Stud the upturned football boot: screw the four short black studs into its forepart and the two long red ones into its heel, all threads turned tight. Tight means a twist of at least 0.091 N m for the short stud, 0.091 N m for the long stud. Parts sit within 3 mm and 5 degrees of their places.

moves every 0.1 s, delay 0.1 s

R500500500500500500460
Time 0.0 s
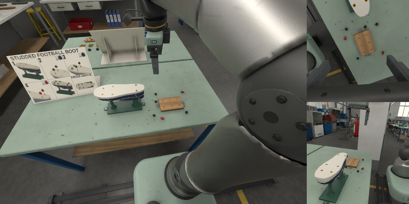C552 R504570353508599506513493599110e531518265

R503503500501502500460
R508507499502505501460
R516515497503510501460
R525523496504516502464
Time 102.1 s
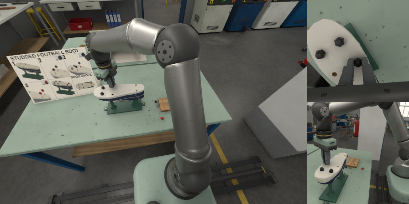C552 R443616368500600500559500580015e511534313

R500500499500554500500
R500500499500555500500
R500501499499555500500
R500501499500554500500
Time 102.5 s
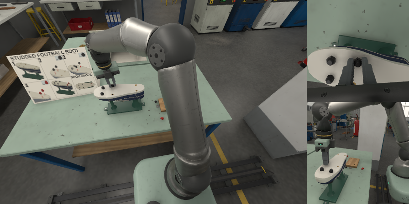C552 R443616368500600500598500520015e508533309

R500501499500554500500
R500501499500555500500e495499496
R500501499500555500500
R500501499500554500500
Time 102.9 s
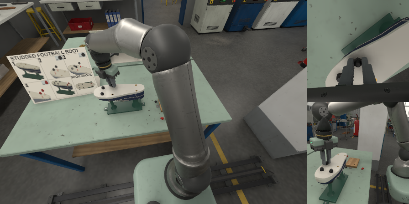C552 R443616368500600501581500441015e505533306

R500501499500554500500
R500501500500555501500
R500501500500555500500
R500501500500555500500
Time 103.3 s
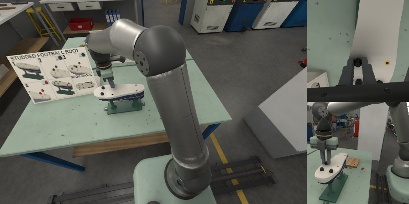C552 R443616368500600501511500401015e501532303

R500501500500555500500
R500501500500553500500
R500501500500541500500
R500501500500526500500
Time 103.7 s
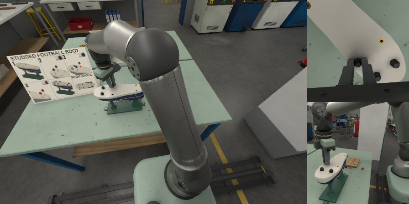C552 R443616368500600500440500420015e498532301

R500501500500518500500e487502490
R500501500500515500500e476504481
R500501500500509500500
hold
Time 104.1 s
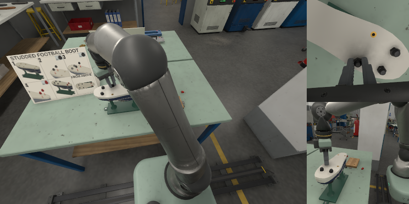C552 R443616368500600500424500435015e492533296

hold
R500501500500500500510
hold
hold
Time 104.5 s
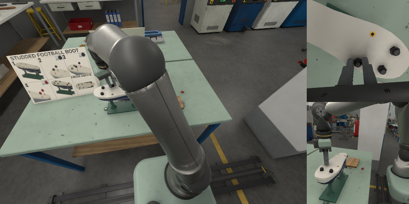C552 R443616367500600500423500436025e492533296

hold
R500499500500498500500
R500499500500488500500
R500500500500476500500
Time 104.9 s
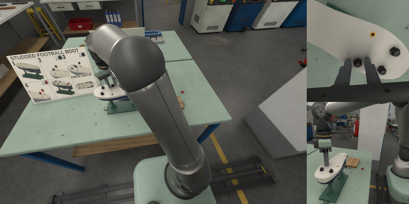C552 R443616367500600500429500430025e492533296

R500500500500462500500
R500500500500451500500
R500500500501446500500
R500500500500445500500
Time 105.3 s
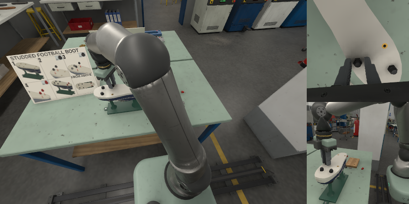C552 R443616367500600501489501401025e495532298

R500500500500445500500
R500500501500446500500
R500500500500446500500
R500500500500445500500
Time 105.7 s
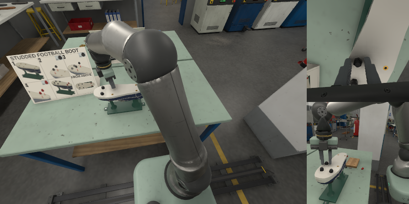C552 R443616368500600501566501425025e499532300

R500500500500445500500
R500500500500446500500
R500500500500446500500
R500500500500445500500
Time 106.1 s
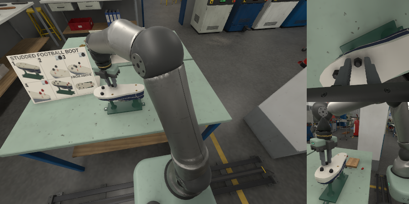C552 R443616368499600500600501499025e502532303

R500500500500445500500
R500500500500445500500
R500500500500446499500
R500500500500446499500
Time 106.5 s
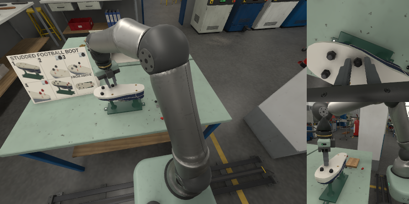C552 R443616368500600500568500573025e505533306

R500501500500445500500
R500500500500445500500
R500500499500445500500
R500500500500446500500
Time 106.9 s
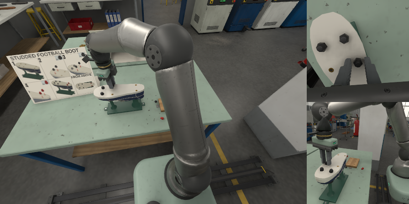C552 R443616367500600500491500600025e508533309

R500500500500446500500
R500500500500445500500
R500500500500445500500
R500500500500446500500
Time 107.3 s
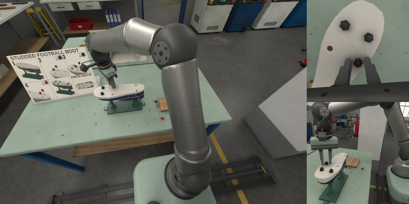C552 R443616367500600500420500560025e511535313

R500500500500446500500
R500501500500445500500
R500501500500445500500
R500500500500447500500
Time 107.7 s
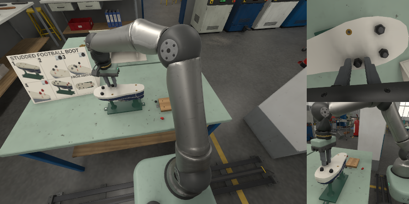C552 R443616367500600500404500471025e515537317

R500500500500456500500
R500500501500467500500
R500500500500482500500
hold
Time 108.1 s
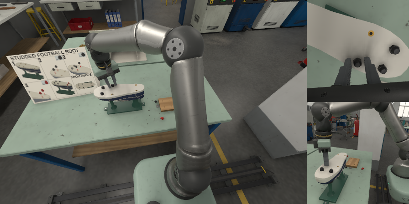C552 R443616368501600500423501436025e517538320

hold
R500500500500500500475
hold
hold
